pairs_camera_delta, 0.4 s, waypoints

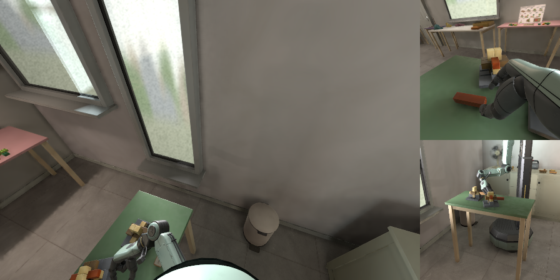R -372 588 646, -14 99 1, -98 -14 14, 29, tips 19 22 149, 20 89 150, 8 52 89, -13 48 80. Base. Head -4 40. Camera 1683, 0 -77 -64

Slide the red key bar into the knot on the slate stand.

position x=+0 y=+4 z=+0 rotation rx=-0.1 ry=+0.1 rz=-0.1 grip=-3 thumb thumb_x=+0 thumb_y=+1 thumb_z=-1 index index_x=+0 index_y=-5 index_z=+0 middle middle_x=+0 middle_y=+0 middle_z=+1 ring ring_x=-1 ring_y=+0 ring_z=+0 | base forward=+0 left=+0 turn_left=+0.0 | head pan=+0.0 tilt=+0.2
